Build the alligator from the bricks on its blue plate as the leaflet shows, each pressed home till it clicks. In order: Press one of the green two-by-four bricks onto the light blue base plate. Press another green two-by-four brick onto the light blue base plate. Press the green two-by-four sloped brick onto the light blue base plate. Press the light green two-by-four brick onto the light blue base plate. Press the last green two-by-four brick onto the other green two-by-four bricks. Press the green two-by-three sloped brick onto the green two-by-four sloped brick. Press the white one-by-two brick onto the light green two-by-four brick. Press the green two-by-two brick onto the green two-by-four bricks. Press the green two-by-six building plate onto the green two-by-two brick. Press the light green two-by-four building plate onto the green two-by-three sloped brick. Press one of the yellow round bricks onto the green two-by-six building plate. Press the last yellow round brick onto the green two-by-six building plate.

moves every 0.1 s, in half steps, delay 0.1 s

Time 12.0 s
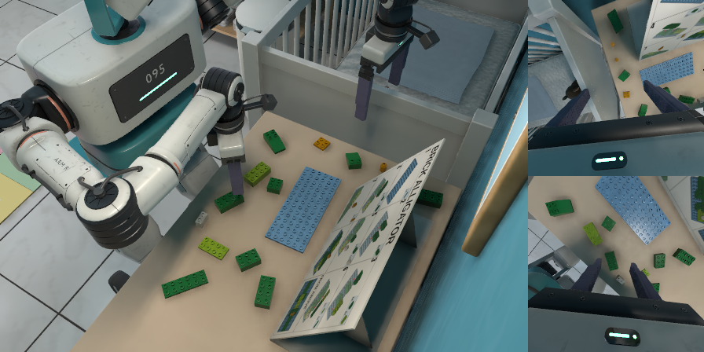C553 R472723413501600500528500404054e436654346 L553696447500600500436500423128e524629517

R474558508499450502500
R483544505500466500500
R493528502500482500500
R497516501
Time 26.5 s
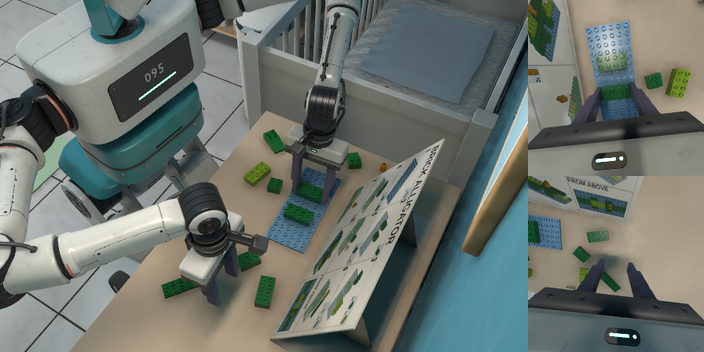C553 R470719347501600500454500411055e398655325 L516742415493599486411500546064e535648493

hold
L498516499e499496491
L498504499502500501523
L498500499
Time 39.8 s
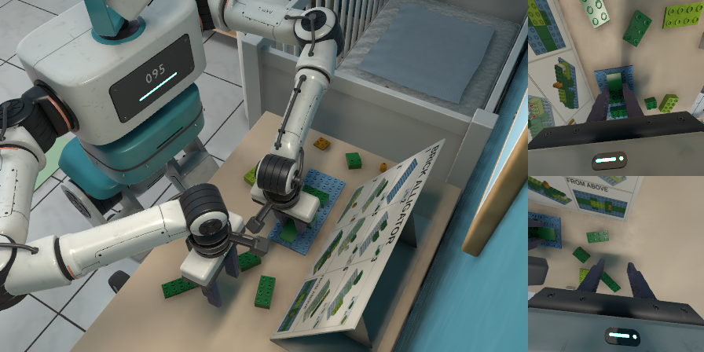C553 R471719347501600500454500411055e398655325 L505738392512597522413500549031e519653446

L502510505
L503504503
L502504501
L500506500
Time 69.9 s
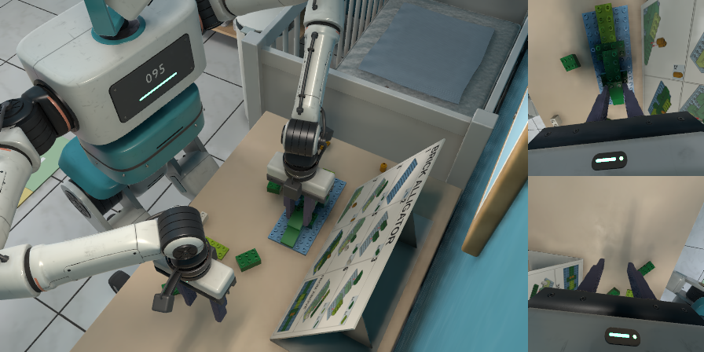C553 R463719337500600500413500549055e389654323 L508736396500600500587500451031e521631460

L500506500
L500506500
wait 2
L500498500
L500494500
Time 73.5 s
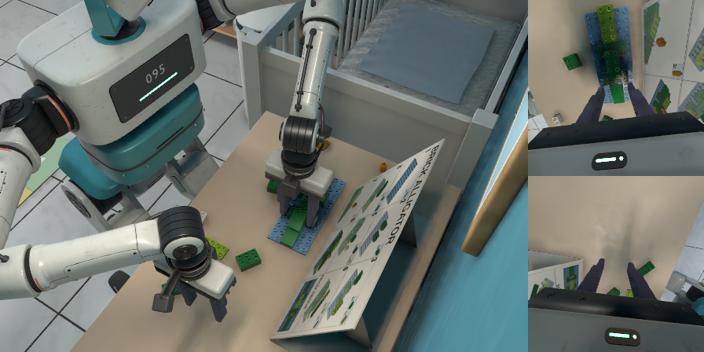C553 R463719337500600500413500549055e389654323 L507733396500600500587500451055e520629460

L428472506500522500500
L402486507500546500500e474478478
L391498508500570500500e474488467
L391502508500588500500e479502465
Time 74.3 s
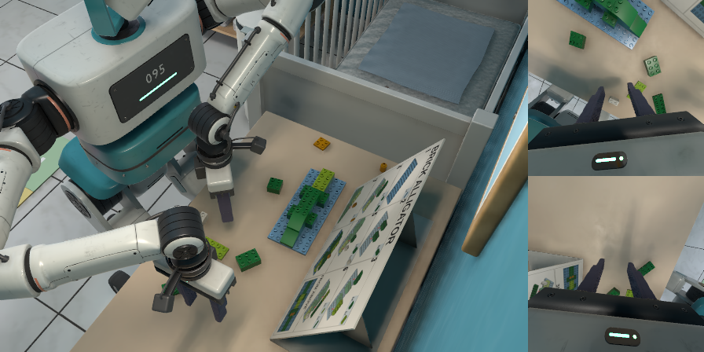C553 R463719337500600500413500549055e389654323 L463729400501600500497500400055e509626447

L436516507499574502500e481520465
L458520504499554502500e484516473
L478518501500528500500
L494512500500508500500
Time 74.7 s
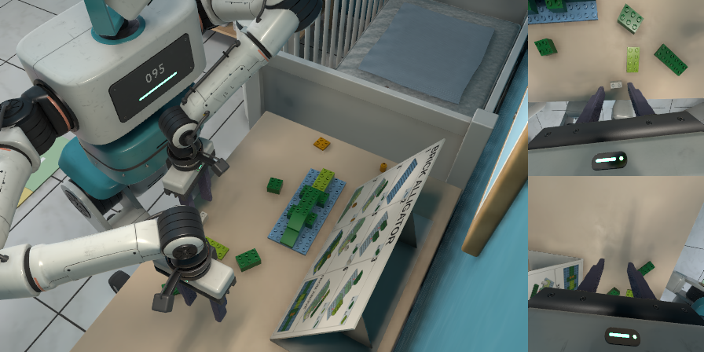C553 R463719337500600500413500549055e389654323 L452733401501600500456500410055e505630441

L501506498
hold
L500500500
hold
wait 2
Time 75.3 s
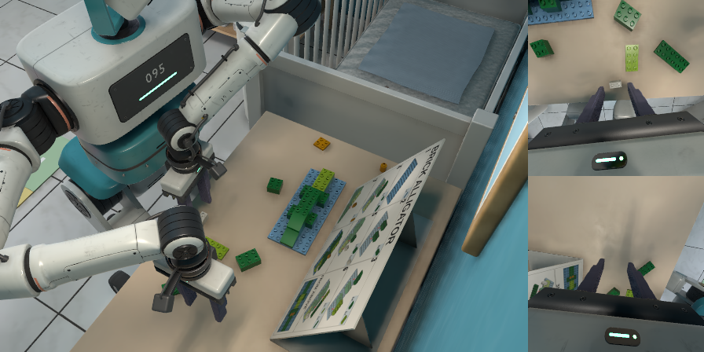C553 R463719337500600500413500549055e389654323 L452734401500600500456500410055e505630440

L502518501
L501536503
L499540502
L500534500
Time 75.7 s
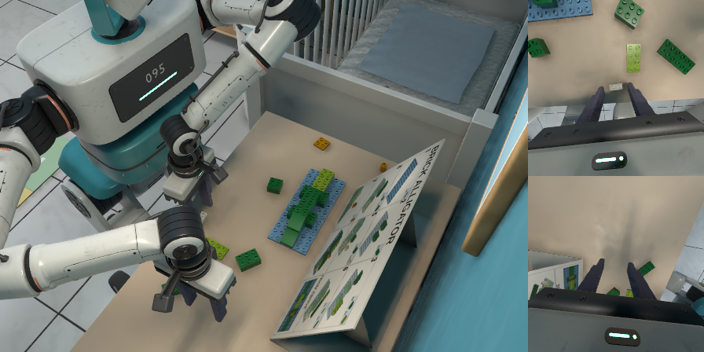C553 R463719337500600500413500549055e389654323 L452739401500600500456500410055e505632439

L500524500
L500512500
hold
hold
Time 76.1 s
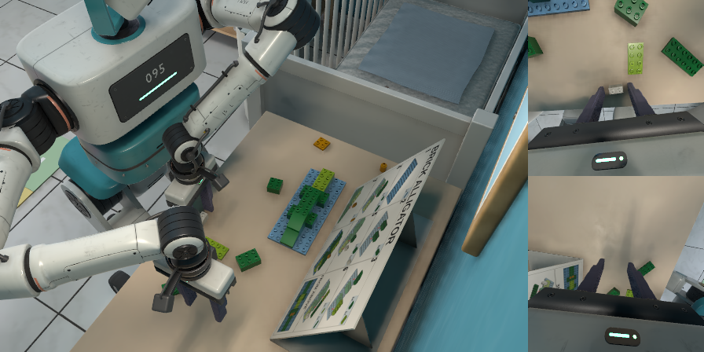C553 R463719337500600500413500549055e389654323 L452743401500600500456500410055e504635437

hold
L500500500502502501460
L500500500502502501460
L500500500500500500460
hold
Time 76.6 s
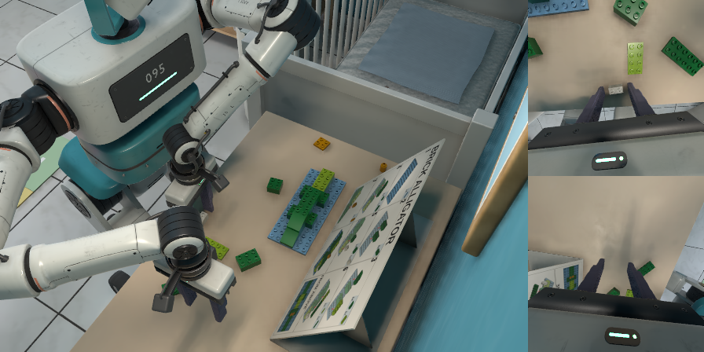C553 R463719337500600500413500549055e389654323 L452743401500600500455500411042e505636437

L502500501500500500460
L500500500500500500490
L499500502500500500490
L500500500500500500490
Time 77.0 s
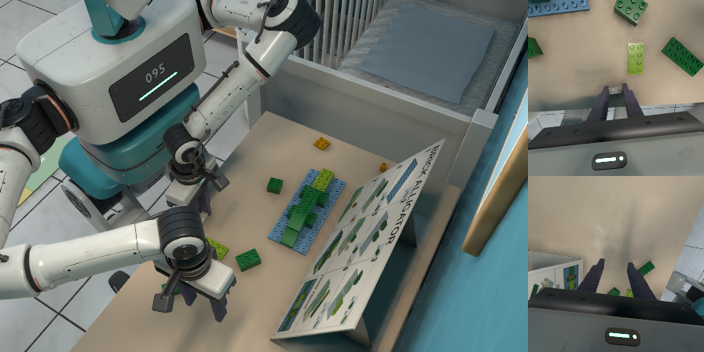C553 R463719337500600500413500549055e389654323 L452743401500600500455500411031e505635437

hold
hold
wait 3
L500484500
L504466501500498500500
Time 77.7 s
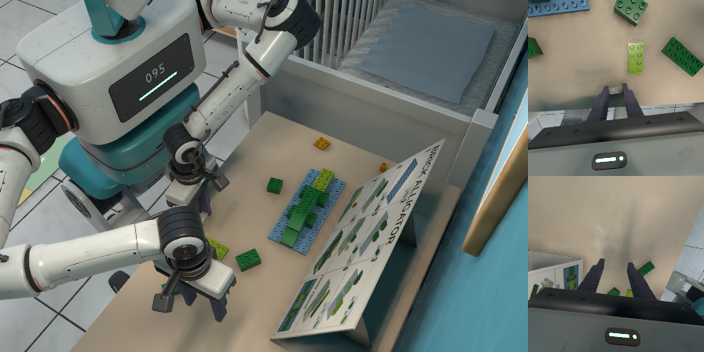C553 R463719337500600500413500549055e389654323 L453743401500600500455500410031e505635438

L526456509500486500500
L552454521500470500500e532464554
L583464534500452500500e546462578
L608474543502440501500e554472594
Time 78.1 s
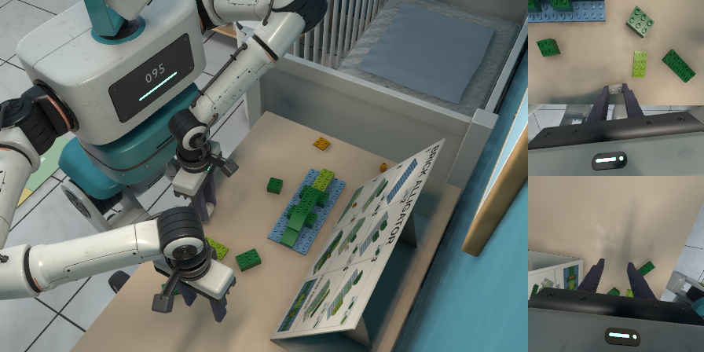C553 R463719337500600500413500549055e389654323 L461733404500600499471499404031e512628450

L617482546502436501500e551480599
L617486546501436498500
L617488546501436498500
L619488547503436499500
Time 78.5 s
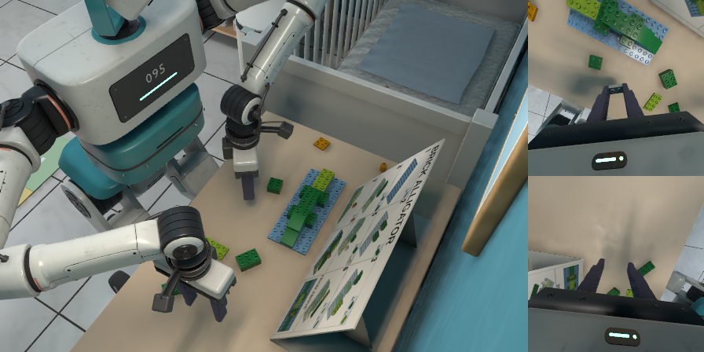C553 R463719337500600500413500549055e389654323 L483730413499600499514499401031e521625467

L618488549503436499500
L615488546501436498500e521518590
L606492542501436498500e522536582
L597498539503438499500e517538566
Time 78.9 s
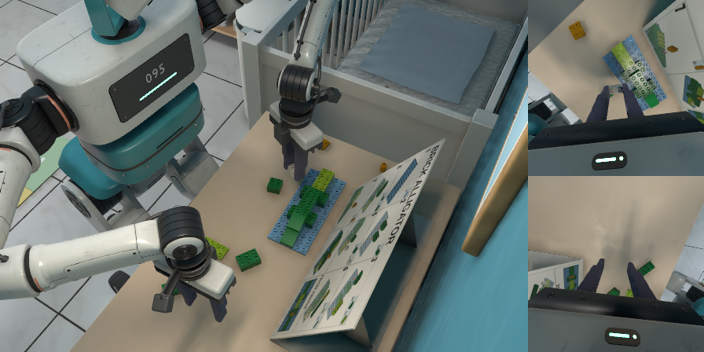C553 R463719337500600500413500549055e389654323 L512727425499600499565500424031e529630494

L575508529501450498500e510528544
L548514519501464498500e508524524
L524514509501482498500e507522509
L508512501501494498500e506518502
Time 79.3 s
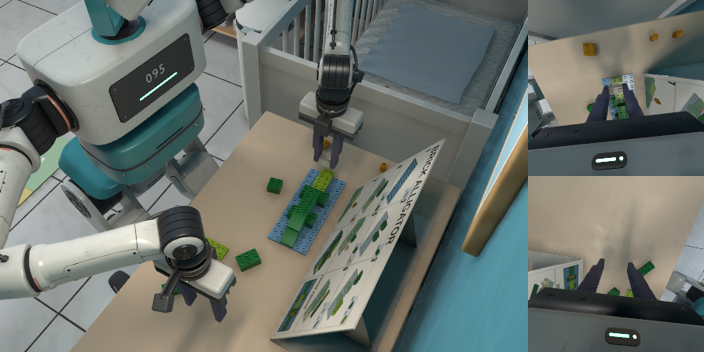C553 R463719337500600500413500549055e389654323 L527729431499600500587500450031e531636501

hold
hold
hold
hold
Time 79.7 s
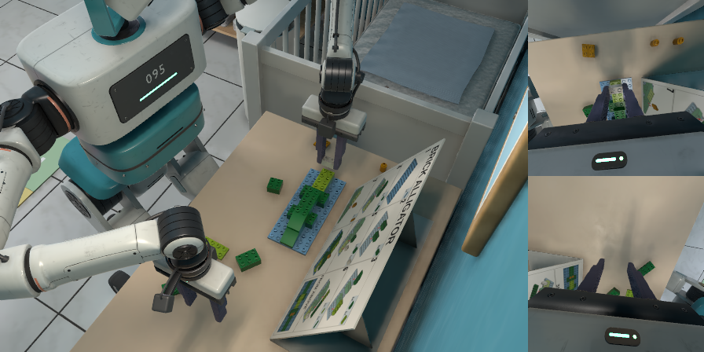C553 R463719337500600500413500549055e389654323 L527730430500600500587500451031e531637501

hold
L500500500
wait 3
L498504499500502500500
L498510499
L498524499
L500534500
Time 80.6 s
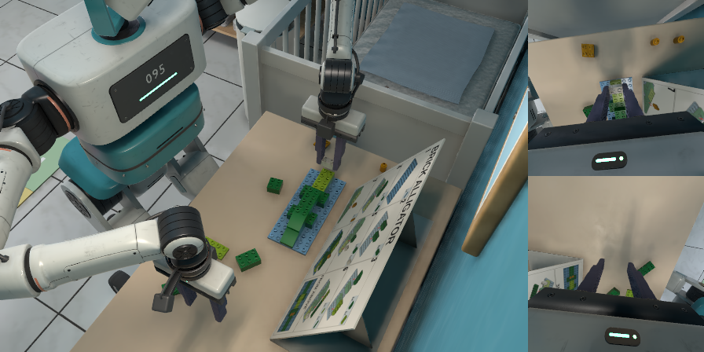C553 R463719337500600500413500549055e389654323 L527731430500600500587500450031e531638500

L501526498
L500512500
L500506500
hold
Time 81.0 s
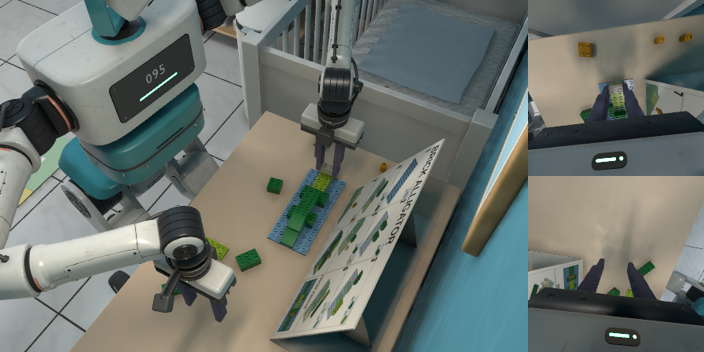C553 R463719337500600500413500549055e389654323 L527736430500600500587500450031e532640499

L500504500
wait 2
L500512500
L500518500e506516502
L500520500e507522505
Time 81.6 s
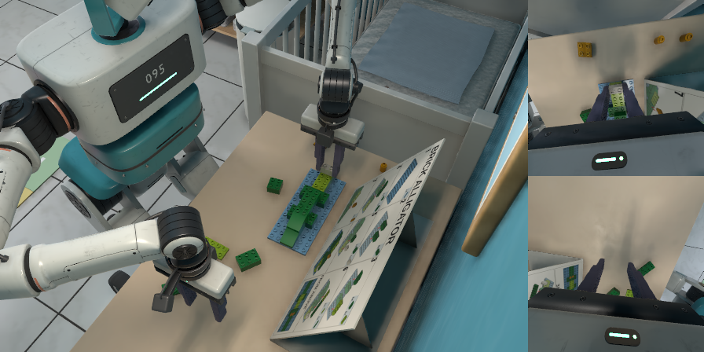C553 R463719337500600500413500549055e389654323 L527737430500600500587500450031e533641499

L501524503e506522502
hold
hold
hold
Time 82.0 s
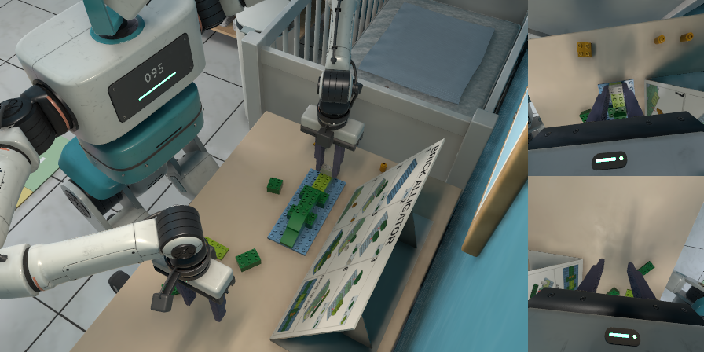C553 R462719337500600500413500549055e389654323 L527737430500600500587500450031e533642500

L499512502
L499502502500500500524
L499500502
hold
L500500500
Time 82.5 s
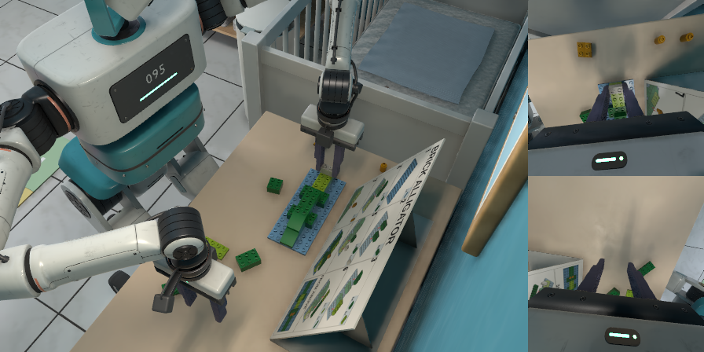C553 R463719337500600500413500549055e389654323 L527737430500600500587500450036e533642500

hold
hold
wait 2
L500466500
L500430500
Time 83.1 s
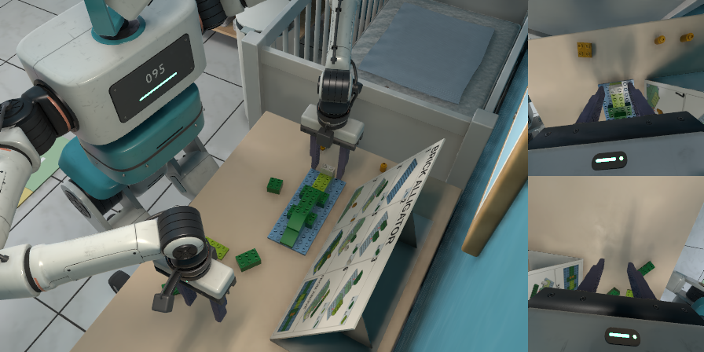C553 R463719337500600500413500549055e389654323 L527734430500600500587500450055e532641501

L500418500
L500426500
L500456500
L500488500
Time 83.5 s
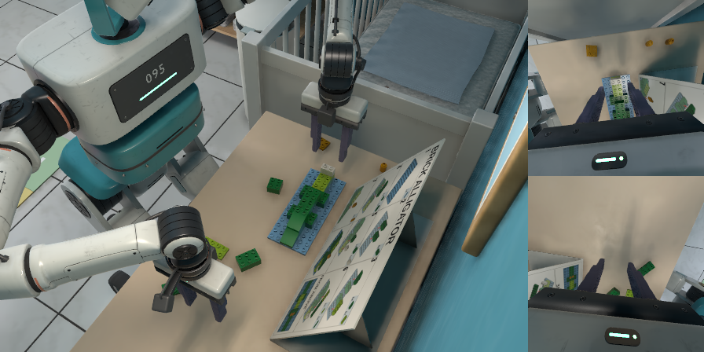C553 R463719337500600500413500549055e389654323 L527719430501600500587499450055e531637504

hold
hold
L500500500 B500500501
B500500511
B500500528
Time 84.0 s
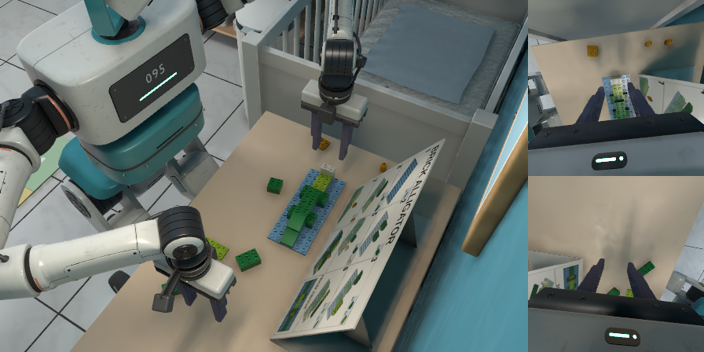C553 R463719337500600500412500548055e391654323 L527719431500600500587500451055e530637505

R501500503 L501500503499500502500 B500500544
B500500552
R502500501 B500500551
B500500540
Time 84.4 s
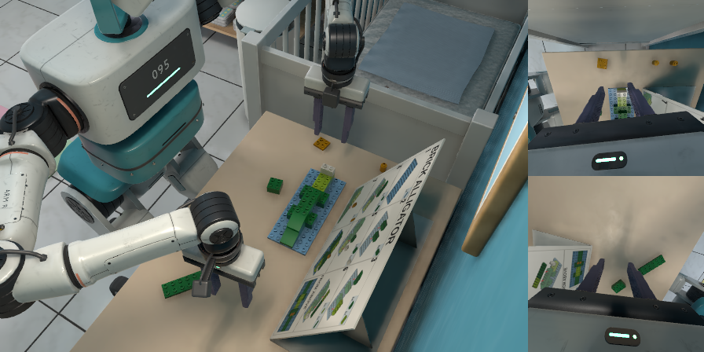C553 R479719346500600500407500536055e411654322 L529719447500600500593500463055e521637523

B500500523
R498500499
R497500497 L499500497
hold
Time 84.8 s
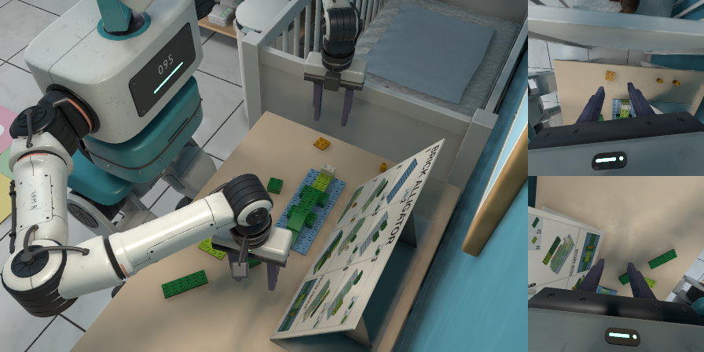C553 R485719350500600500405500530055e416654322 L529719454500600499595500469055e518637527

R500500500
hold
hold
hold
L490502492500518500500
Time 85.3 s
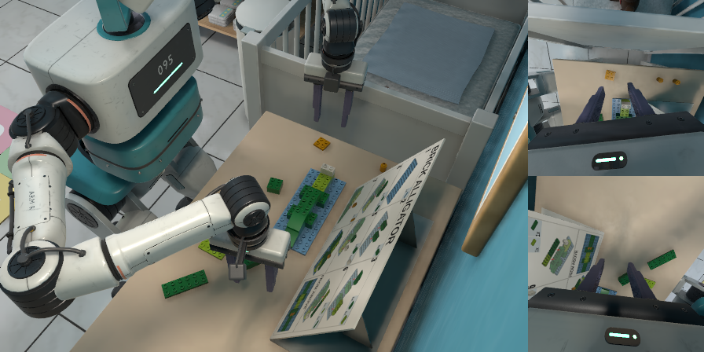C553 R485719350500600500405500530055e416654322 L529719454500600500595500469055e518637527

L479506482500540500500
L465512468500560500500
L452516457500574500500
L439518446500580500500e514498443
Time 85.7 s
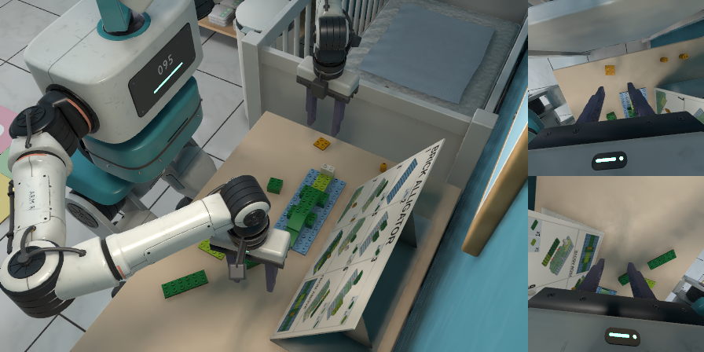C553 R485719350500600500405500530055e416654322 L522721447500600500573500432055e521638521

L429520438500580500500e514498431
L426522435498578499500e511502421
L426524435498578499500e508506418
L432526440499580502500e506512419
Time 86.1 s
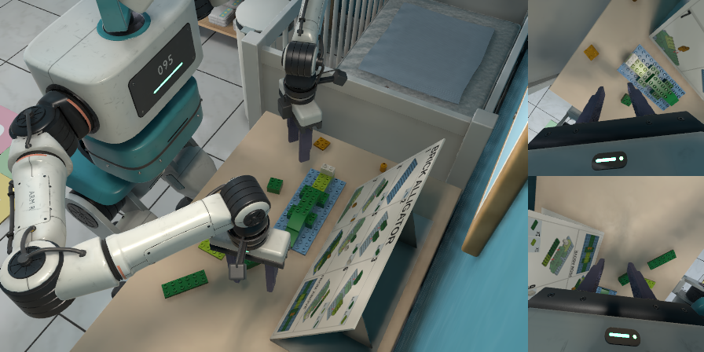C553 R485719350500600500405500530055e416654322 L505726433500600500520500402055e523638503

L442526449499576502500
L458526464497562501500
L473526475498544499500
L487520489500522500500
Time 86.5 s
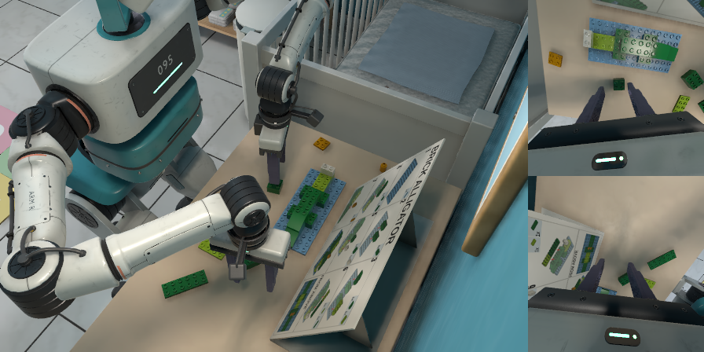C553 R485719350500600500405500530055e416654322 L495732425500600500472500404055e523642491

L497514497
hold
L500502500500500500500
hold
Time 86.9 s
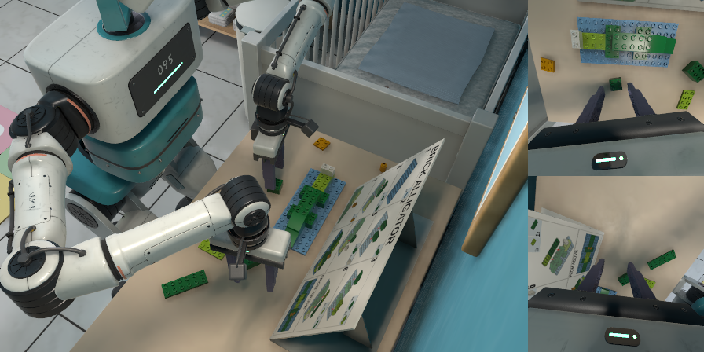C553 R485719350500600500405500530055e416654322 L495734424500600500469500405055e524643489

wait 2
L502518501
L502536501500502500500
L500540500
L500532500
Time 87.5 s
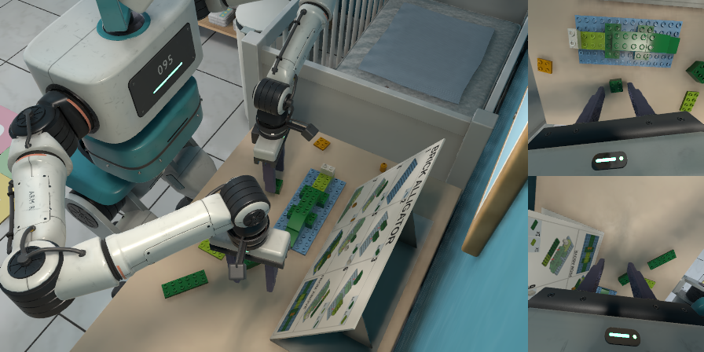C553 R485719350500600500405500530055e416654322 L495738424500600500468500405055e524645489

L500522500
L500512500
hold
hold
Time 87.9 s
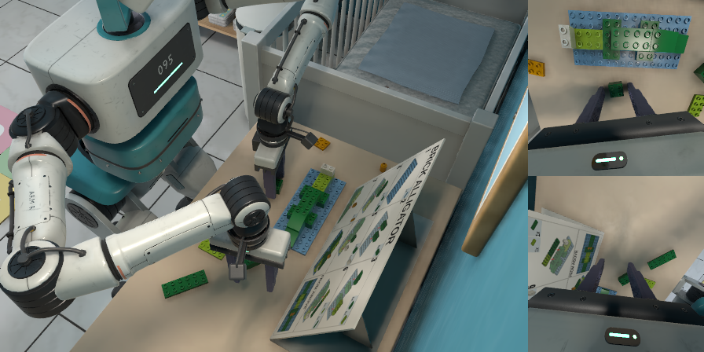C553 R485719350500600500405500530055e416654322 L495743424500600500468500405055e525648488

L500500500
hold
L500500500500500500460
L500500500500500500460
L500500500500500500460
L500500500500500500460
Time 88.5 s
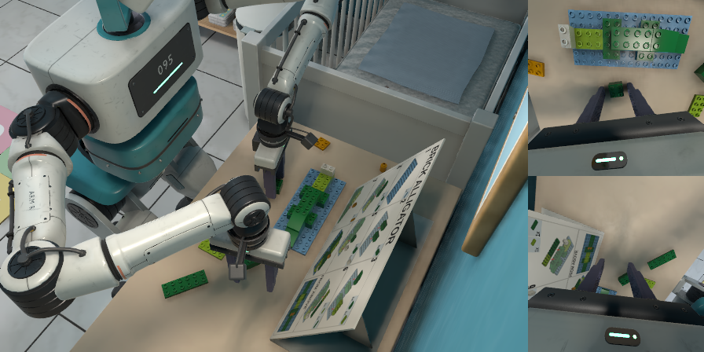C553 R485719350500600500405500530055e416654322 L495743424500600500468500405042e525648488

L500500500500500500490
L500500500500500500490
L500500500500500500490
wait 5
R485504505500514500500 L500490500e499488504
R467508509500528500500 L500476500498496499500e497480508
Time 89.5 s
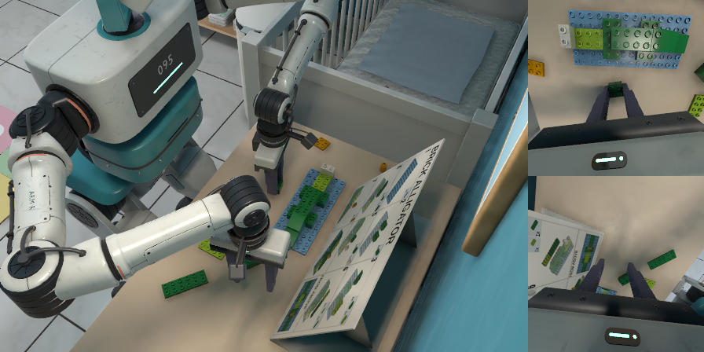C553 R484719350500600500406500534055e415654321 L495743424500600500468500405031e524647488

R446514515500542500500 L500460500500480500500e497476509
R429520521500552500500 L504446499500458500500e495470513
R410526527502556501500 L524442494500436500500e494466517
R396528530502558501500 L546444491500420500500e493468519
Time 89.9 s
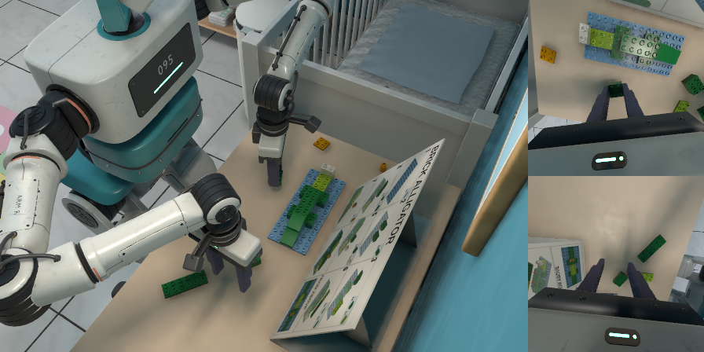C553 R471723354500600499421501562055e407655319 L496733424500600499491499400031e524643490

R398530529500558500500 L564460487499412502500e495480513
R411530528500554500500 L576480485500412500500e498490506
R435532521502544501500 L576496485500412500500e499498497
R457530512501532503500 L567504486500416500500e498500493
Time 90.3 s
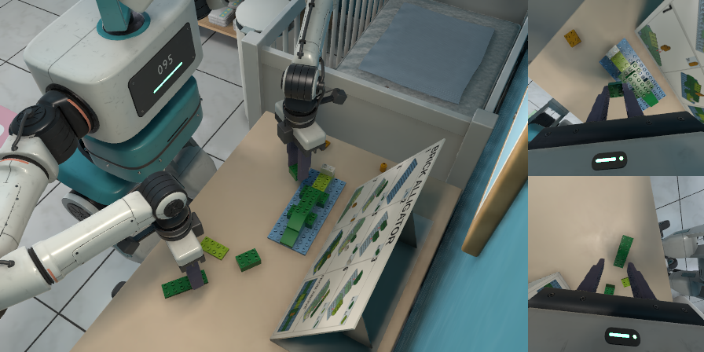C553 R450729361501600499454501589055e389659318 L511726421500600500555500416031e523638493

R479522505501518503500 L550512490501432498500
R495514502 L532516494501452498500
L514516497500474500500
R500502500 L505512498
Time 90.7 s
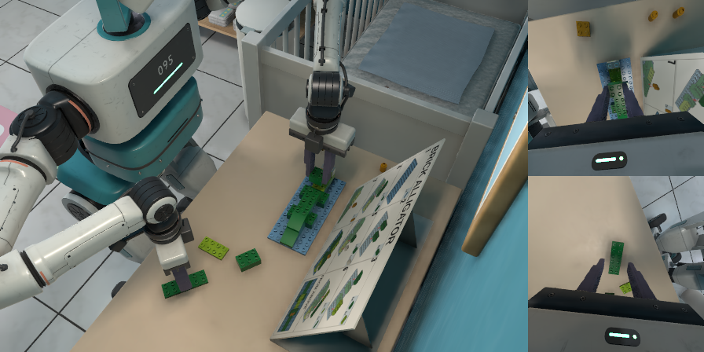C553 R446734362500600500464500593055e385661318 L521729419500600500587500451031e523639491

L500508500
L497502501499502497500
hold
L502500501500500500500
